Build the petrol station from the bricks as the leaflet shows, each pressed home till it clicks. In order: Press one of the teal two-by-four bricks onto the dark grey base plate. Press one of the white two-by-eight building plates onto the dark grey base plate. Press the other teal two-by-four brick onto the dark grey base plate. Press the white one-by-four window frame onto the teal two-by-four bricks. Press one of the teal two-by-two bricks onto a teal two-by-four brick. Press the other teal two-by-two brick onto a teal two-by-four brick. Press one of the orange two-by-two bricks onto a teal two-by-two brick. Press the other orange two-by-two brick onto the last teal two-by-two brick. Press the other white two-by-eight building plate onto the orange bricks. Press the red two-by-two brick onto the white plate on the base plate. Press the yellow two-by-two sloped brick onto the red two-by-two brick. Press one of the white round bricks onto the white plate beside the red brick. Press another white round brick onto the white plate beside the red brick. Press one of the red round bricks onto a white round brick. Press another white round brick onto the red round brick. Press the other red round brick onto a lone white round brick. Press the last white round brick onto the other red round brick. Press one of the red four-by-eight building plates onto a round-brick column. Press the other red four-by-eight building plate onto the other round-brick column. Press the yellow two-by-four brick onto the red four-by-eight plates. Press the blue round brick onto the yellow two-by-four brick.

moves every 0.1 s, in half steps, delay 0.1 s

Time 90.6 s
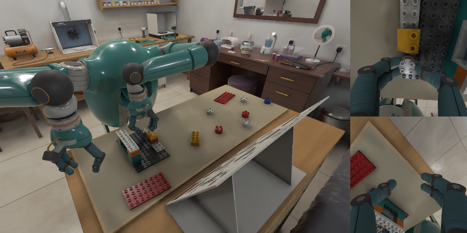C533 R435594334496600500400496505046t500468645i512531646m488531646e365545353 L468609391506600501417506444022t500519644i512479646m488480645e530546426

L502496502t500502500i500498500m500499500
L504476501t500503500i500497500m500498500
L509456505t500503500i500496500m500497500
L533452518t500510500i500492500m500491500
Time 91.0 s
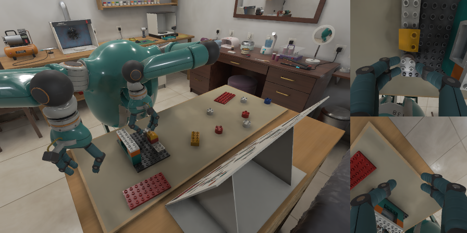C533 R435594334497600500400497505046t500468645i512531646m488531646e365545353 L468605391506600502417506445028t500522644i512476646m488478646e530545427

L561462534500500502500t500509501m500492501
L588478548t500507501m500494501e580490565
L603494558i500498501m500497501e590496582
L610500561m500498500e588502593
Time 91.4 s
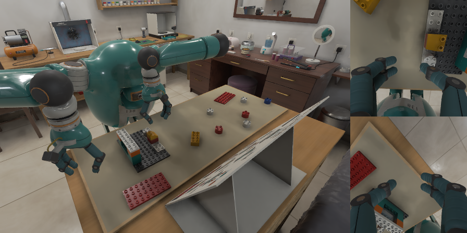C533 R435594334497600500400497505046t500468645i512531646m488531646e365545353 L483598400505600501417505444044t500531645i512469646m488470647e541541436

L612500561502498502500t500501500e581506602
L612502563502498502500e572510609
L610500561e565508620
L612500561e552508622
